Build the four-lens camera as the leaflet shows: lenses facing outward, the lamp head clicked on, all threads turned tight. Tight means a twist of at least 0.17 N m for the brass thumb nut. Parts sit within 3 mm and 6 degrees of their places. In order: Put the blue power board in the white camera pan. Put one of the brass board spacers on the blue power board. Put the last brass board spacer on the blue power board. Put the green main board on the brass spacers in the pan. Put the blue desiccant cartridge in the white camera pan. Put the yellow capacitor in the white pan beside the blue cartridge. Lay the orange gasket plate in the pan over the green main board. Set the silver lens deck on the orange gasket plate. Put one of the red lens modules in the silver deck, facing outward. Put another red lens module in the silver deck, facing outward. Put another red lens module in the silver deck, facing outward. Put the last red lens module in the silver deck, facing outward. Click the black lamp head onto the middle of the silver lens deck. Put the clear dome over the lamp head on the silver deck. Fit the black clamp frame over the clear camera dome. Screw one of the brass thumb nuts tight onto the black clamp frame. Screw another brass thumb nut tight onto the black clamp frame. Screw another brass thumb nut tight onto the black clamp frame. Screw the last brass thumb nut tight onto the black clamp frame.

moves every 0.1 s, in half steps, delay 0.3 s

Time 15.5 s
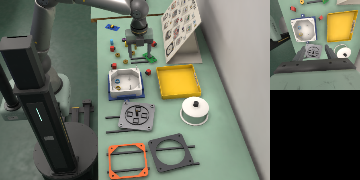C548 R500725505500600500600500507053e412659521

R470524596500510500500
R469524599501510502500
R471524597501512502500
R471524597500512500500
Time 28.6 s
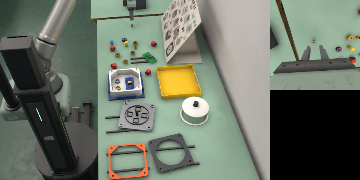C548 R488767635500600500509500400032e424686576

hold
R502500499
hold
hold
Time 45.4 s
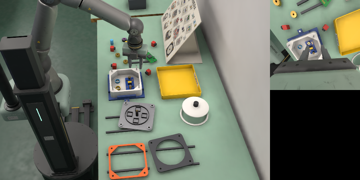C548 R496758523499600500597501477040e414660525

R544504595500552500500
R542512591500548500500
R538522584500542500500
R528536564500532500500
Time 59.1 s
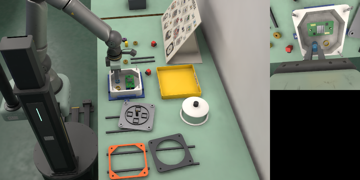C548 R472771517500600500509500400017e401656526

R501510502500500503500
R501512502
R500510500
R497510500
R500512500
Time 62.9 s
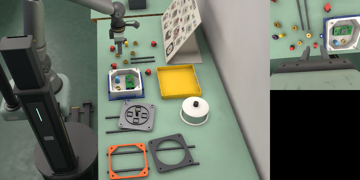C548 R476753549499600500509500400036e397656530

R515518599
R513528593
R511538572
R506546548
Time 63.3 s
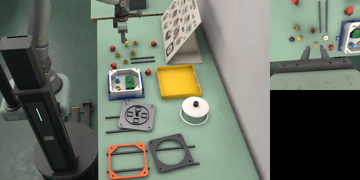C548 R479755572499600500509500400036e404658539

R502542523
R500534507
R500518500
R502508499
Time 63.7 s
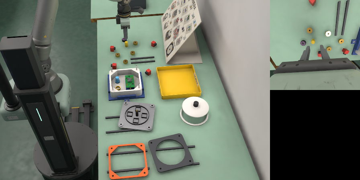C548 R481763588499600500509500400036e411663549

R502502499
hold
hold
R500514500499498498500
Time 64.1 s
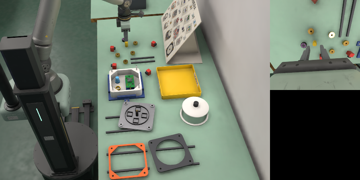C548 R481768589499600500509500400036e413665551

R500530503
R500538503
R500536500
R500530500
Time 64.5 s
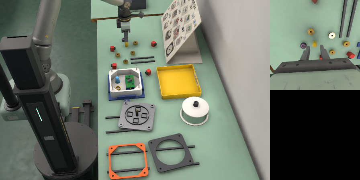C548 R481770589500600500510500400036e413665551

R500520500
R500510500
hold
hold
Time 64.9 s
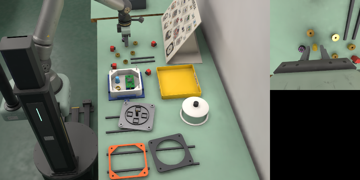C548 R481777590500600500510500400036e416667554

R500500500500500500464
hold
hold
hold
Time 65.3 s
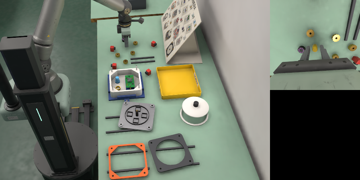C548 R481778590500600500510500400036e416667555

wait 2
R499478498
R500456493
R497446472
R494448449
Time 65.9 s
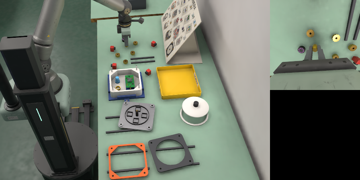C548 R481778590500600500510500400017e416667555

R492454426
R490466410500500500500
R488476401
R488482398
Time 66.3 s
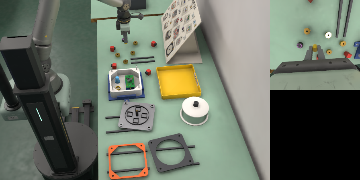C548 R480766581500600500510500400017e409661545

R490486400
R490486400
R490486400
R490488400
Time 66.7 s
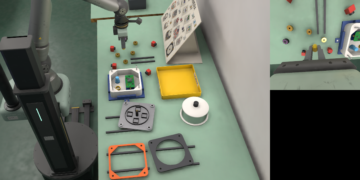C548 R478761562501600500510500400017e404658537

R488488398
R488488398
R490490400
R490496400
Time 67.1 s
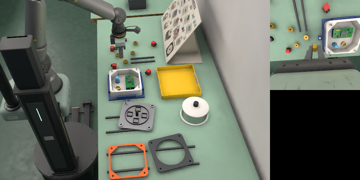C548 R476759540500600500510500400017e398656529

R490512404
R492530416
R495546446
R498552477
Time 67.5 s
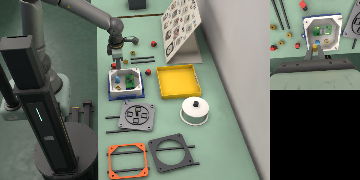C548 R474757518500600500510500400017e395655523

R500546493
R502532499
R500518500
R500508500
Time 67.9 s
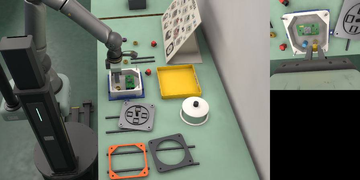C548 R473766505500600500510500401017e401656524

hold
hold
hold
R498504501501500502500
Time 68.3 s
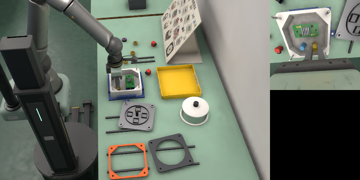C548 R473770505500600500510500400017e404657525

R498510501
R500512500
R500510500
R500510500
R500512500
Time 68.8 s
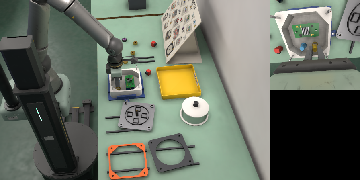C548 R473772505500600500510500400017e405657525

R500510500
R500508500
hold
hold
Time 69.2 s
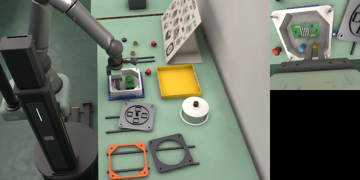C548 R473774505500600500510500400017e407658526

hold
R500500500498500501510
R500500500498500501508
hold
hold
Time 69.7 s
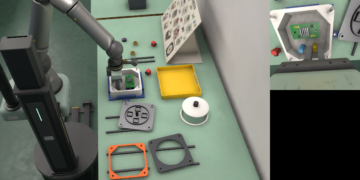C548 R473775505500600500510500400017e408658526

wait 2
R500478500
R500454500
R500432497
R501420492
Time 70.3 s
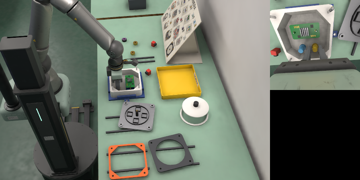C548 R473775505499600500510500400025e408658526

R502410479
R504414469
R503446478503500500500
hold
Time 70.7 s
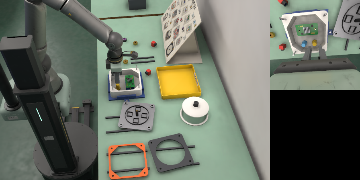C548 R473761504499600500510500400025e399655523

hold
R502494489
R506468458
R510450427
